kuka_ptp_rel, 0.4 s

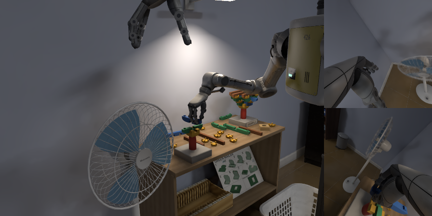R joints -11 50 -2 133 53 -69 -4, 444 -369 217, 1 0 -100, 82 57 1, 13, tips 16 35 134, 26 63 135, 8 65 135, -11 47 61. L joints -49 136 71 116 92 -63 63, 600 269 630, 0 0 -100, -100 0 0, 104, tips 9 10 133, 25 -112 135, 6 -113 135, -11 -113 131. Torso joints 888. Base. Camera 585 893 629, 3 -97 -26, -100 -2 -5

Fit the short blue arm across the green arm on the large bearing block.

R: PTP_REL {A1 -0.52, A2 -0.56, A3 -0.33, A4 0.14, A5 -1.10, A6 0.43, A7 -0.05}
R: GRIP(0.0)
